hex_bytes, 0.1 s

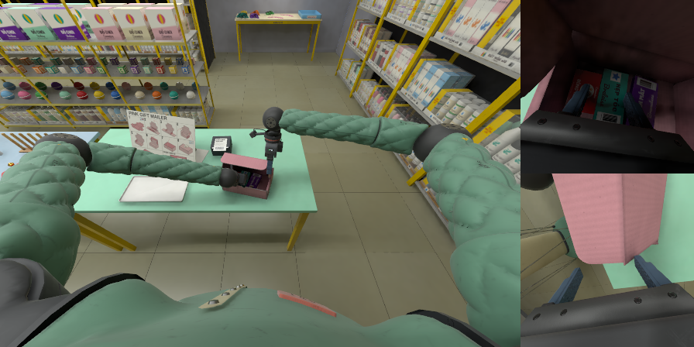R 46 577 526, -3 97 -24, 13 24 96, 93. L -108 756 601, 18 75 63, 97 -2 -25, 61. Base. Head 6 50. Camera 793, 0 77 64, 100 0 0

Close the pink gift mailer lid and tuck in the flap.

80080080080080080026C7FE839805800800800720800800800800800
